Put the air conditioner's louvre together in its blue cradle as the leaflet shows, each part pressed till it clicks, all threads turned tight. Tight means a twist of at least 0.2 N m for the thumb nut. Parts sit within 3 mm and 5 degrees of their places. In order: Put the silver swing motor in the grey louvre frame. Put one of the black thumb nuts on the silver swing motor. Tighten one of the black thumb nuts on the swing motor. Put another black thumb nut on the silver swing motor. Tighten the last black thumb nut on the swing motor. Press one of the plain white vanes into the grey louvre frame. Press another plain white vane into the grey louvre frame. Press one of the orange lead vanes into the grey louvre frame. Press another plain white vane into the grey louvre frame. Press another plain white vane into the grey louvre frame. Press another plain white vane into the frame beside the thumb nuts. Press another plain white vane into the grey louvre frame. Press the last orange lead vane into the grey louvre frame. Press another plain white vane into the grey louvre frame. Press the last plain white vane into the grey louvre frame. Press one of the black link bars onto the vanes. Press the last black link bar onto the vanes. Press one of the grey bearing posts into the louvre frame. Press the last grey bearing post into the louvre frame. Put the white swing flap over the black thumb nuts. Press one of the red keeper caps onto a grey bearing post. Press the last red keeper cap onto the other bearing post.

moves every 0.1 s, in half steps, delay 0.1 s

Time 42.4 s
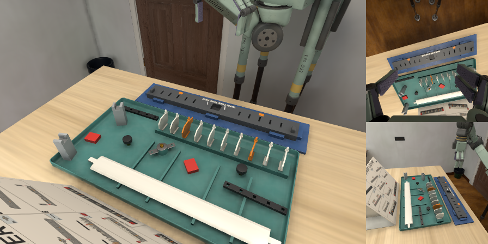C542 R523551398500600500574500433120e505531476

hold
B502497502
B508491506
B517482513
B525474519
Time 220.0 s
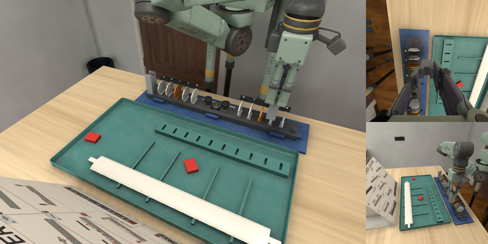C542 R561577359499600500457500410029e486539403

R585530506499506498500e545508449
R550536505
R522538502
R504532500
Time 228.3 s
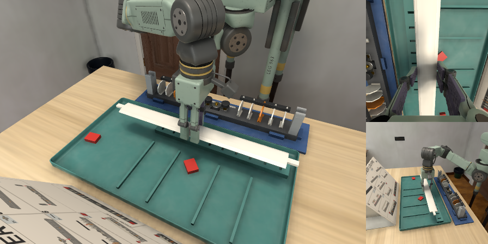C542 R507590351499600499454498411044e464551428

R554468617
R549478608
R543486597
R533498573
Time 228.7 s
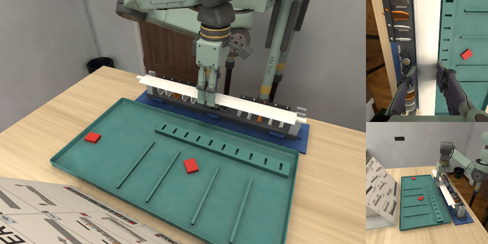C542 R519584378499600499454499411044e462546445

R522508545
R510514519
R504516507
R500510500
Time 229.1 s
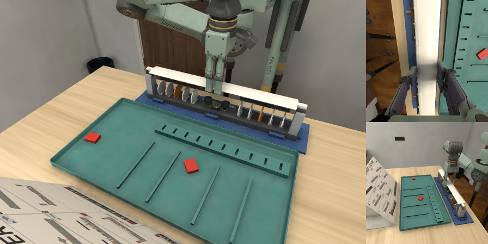C542 R523585386500600500455500411044e461547448

R500504500
hold
R500500500
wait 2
R500502500
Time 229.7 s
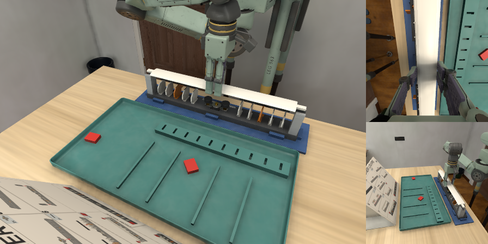C542 R523586386500600500454500411044e461548448

R500506500
R499508498
R500510500
R500510500
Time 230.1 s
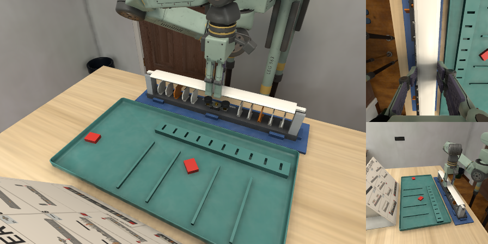C542 R523588386500600500454500411044e461548448

R500512500
R500512500
R500512500
R500508500
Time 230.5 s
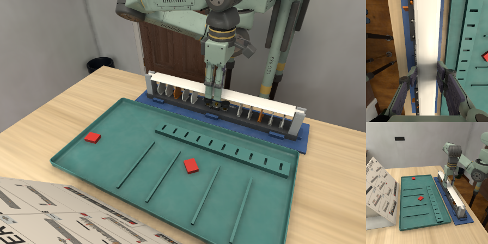C542 R523591386500600500454500411044e460549448

hold
hold
R500500500
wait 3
R500500500500500500510
R500500500500500500509
hold
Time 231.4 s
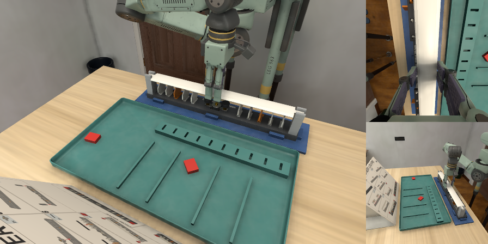C542 R523591386500600500454500411046e460550448

hold
hold
hold
R497480499
R489462497
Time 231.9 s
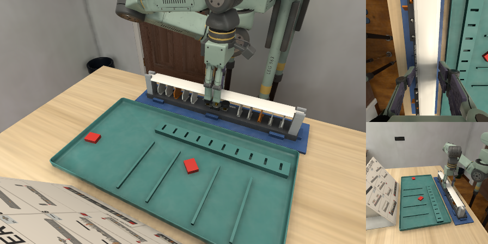C542 R523589386500600500454500411053e460549448

R463462490500498500500
R437474484500496500497
R407490475500496500500e496506539
R388502469500494500497e496506543
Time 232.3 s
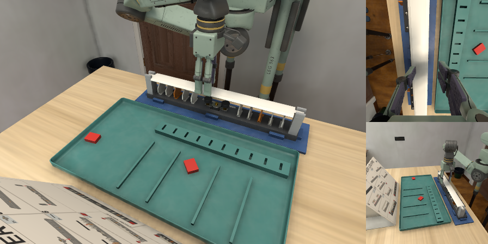C542 R511584383501600500456500410050e460550453

R379510470501494502500e497506536
R376518467501494502500e499500532
R376526467499494503500e497508520
R376530467498492501497e491526505
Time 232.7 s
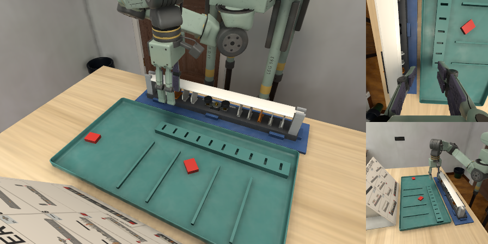C542 R485587376501600500460501408049e459551459

R377534466498492501500e497508499
R374538463499494503500e501498493
R373538466499494503500e498508483
R378540468499492503497
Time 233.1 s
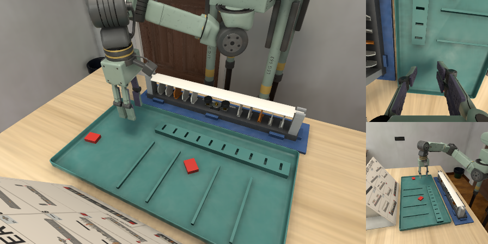C542 R459594369501600501465501406046e458554457

R383542468499494503500
R395542470499494503500
R421540476
R453538484497498504500
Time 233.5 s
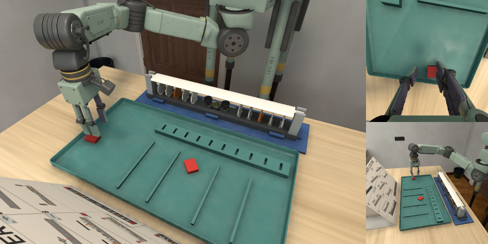C542 R437603363501600501469501405043e457560449

R477524492497498504500
R494508497
hold
hold
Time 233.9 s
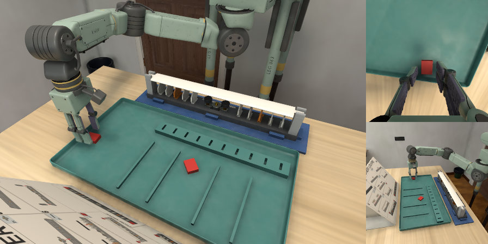C542 R434606362500600500470500405043e456561448

hold
R502512499500502500500
R504522498500504500483
R502520499
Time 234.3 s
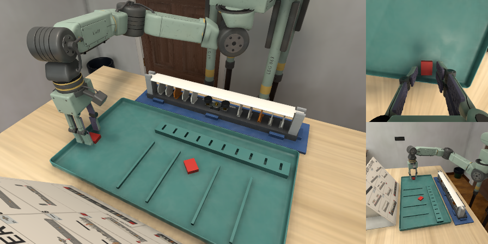C542 R434608362500600500469500405043e456562449

R500508500
hold
hold
hold
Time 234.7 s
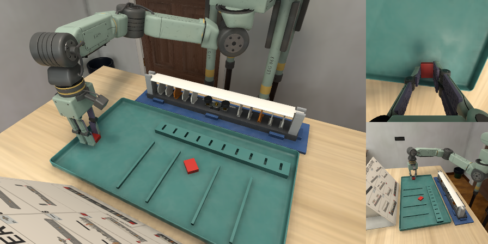C542 R435609362500600500468500405028e456563449

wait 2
R508480511500512500490
R520460525500526500490
R536444546500546500490
R548444565500564500500
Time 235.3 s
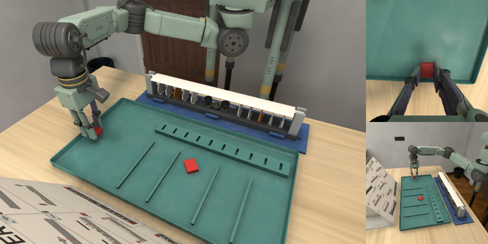C542 R439602367499600500451499413027e457559454

R561442581499578498500
R567440587501586497500
R569442590501590497500
R568446588501588497500
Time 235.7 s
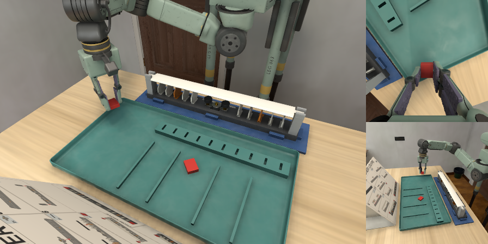C542 R452590385499600499410499456027e462548473

R571454589501588497500e536468585
R570460587501588497500e530492577
R566472585501586497500e528504573
R557484576503574496500e526510565
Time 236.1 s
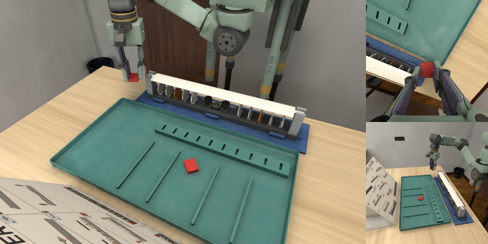C542 R466582403499600499402499517027e469544491

R542498557503556496500e522506549
R526510536501536497500e516504534
R513516516499518498500
R505516504
